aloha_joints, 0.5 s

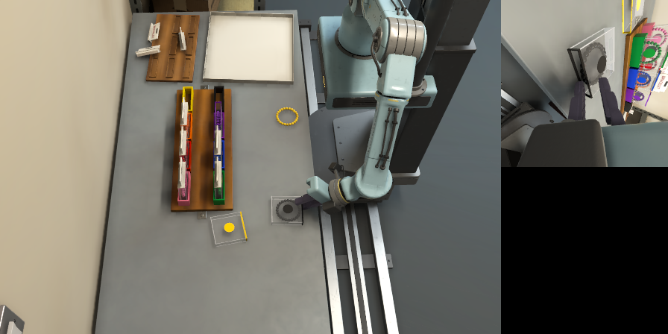R joints -87 58 -5 89 -82 61 31, 278 564 16, 77 -3 -63, 63 -3 77, 20. Torso joints 494. Base. Camera 440 1237 1281, -2 -53 -85, -100 3 0
[-1.510, 1.013, -0.094, 1.554, -1.430, 1.064, 0.540, 0.28, 0.494, 0.000, 0.000, 0.000]

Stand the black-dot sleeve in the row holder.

[-1.557, 1.036, -0.139, 1.555, -1.471, 1.108, 0.573, 0.26, 0.494, 0.000, 0.000, 0.000]
